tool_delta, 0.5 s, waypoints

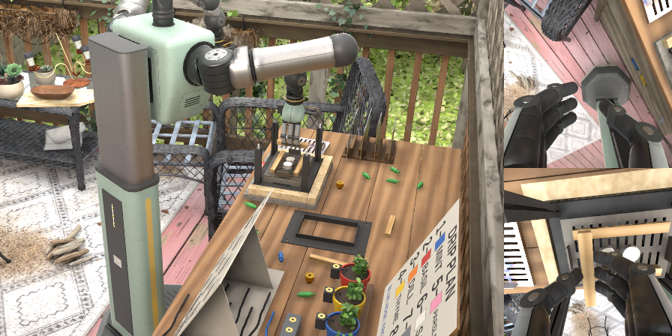R 157 981 2035, 1 100 1, -29 1 -96, 11, tips 0 -15 144, 23 14 146, 0 14 146, -23 14 146. L -122 860 2281, 0 100 0, 58 0 -82, 28, tips 0 24 145, 23 -22 147, 0 -22 147, -23 -22 147. Base. Camera 1113, 1 47 88, 100 -2 0

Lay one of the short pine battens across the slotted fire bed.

R502500501500500500489t500514494i500492497m500491497r500491496 L500500500500500500501t500500500i500500500m500500500r500500500 B500500500
